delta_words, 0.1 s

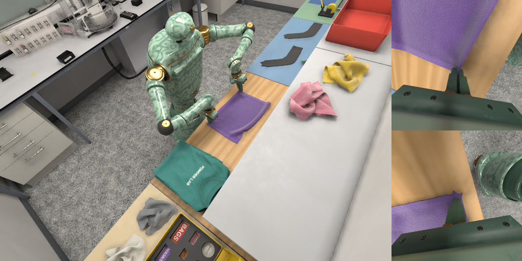R -34 1039 768, 0 100 0, -71 0 70, 0. L 199 1018 1017, 25 95 -18, -76 31 57, 3. Base. Camera 1054, -10 82 56, 99 12 0

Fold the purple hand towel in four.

R left 1 down 5 tipaway 0 L right 0 tipaway 0 close 3 B500500500
